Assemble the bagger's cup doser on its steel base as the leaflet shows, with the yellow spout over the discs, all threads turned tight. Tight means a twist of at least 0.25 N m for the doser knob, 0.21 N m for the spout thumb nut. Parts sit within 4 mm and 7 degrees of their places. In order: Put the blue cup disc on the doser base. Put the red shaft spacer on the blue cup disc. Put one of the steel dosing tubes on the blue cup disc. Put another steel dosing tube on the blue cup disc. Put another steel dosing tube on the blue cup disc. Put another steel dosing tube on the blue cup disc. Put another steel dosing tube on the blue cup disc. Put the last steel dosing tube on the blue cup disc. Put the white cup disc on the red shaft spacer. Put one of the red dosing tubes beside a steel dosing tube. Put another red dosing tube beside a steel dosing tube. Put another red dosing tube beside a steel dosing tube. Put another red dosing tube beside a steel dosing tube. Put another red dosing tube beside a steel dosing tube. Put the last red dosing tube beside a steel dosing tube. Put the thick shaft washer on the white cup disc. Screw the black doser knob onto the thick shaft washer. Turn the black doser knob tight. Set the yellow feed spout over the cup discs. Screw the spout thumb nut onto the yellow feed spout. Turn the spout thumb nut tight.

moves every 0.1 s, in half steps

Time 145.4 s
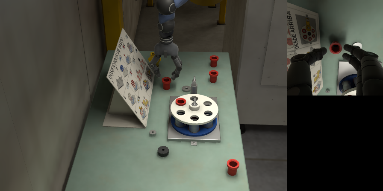C537 R517776659500600500599500489049t500463676i515535678m485535678e602640707

R502510496t500499500i500502500m500502500
R502522496
R502524496
R502520496
R502514496500498500500
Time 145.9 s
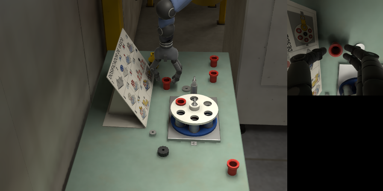C537 R517782658500600500599500489052t500462676i515537678m485537678e601643707

R503508499
R503502499
hold
hold
Rt500504500i500497500m500496500
Rt500511500i500489500m500489500
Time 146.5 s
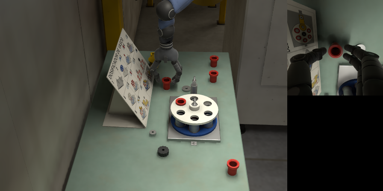C537 R517783659500600500599500490051t500463676i515536678m485536678e600644706

Rt500506499i500496500m500496500
Rt500501500m500498500
Rt500502500i500498500m500498500
Rt500513497i500490498m500489498
Rt500523492i500482495m500482495
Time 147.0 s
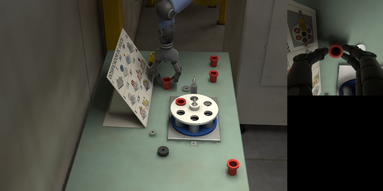C537 R517783659500600500599500490037t500470676i515530678m485529678e600644706

Rt500526490i500480494m500479494
R502494496t500524491m500481494
R501480494500502500500
R504462486500504500500t500523492
R509448462500512500500t500522492i500482495
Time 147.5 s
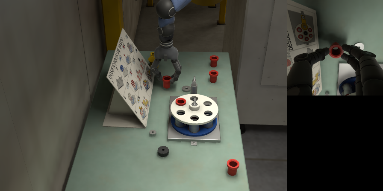C537 R517779657500600500599500488034t500472676i515529677m485528678e601642707

R515442441502518501500
R521442423503520499500m500482495
R525448414501522498500t500521493i500483495e481482484
R528454412498524499500e480484482
R535454412498524499500
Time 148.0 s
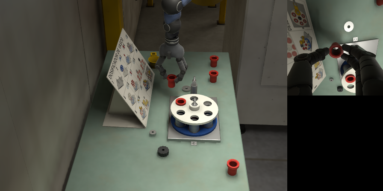C537 R523765638499600500595501469034t500472676i515529678m485528678e598636704

R543458414501524498500
R548462417501524498500t500520493i500484495m500483495
R554466419498524499500m500484495
R563472423499524497500t500519493e484492486
R561482431499520497500
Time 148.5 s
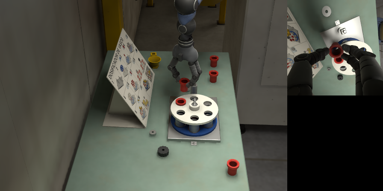C537 R537756616499600501585501448034t500472676i515529678m485528678e593634700

R553492443501516498500e483488485
R538506462500510500500e485484484
R519512478498504499500e493488492
R511514492e496500494
R504510497e500506500
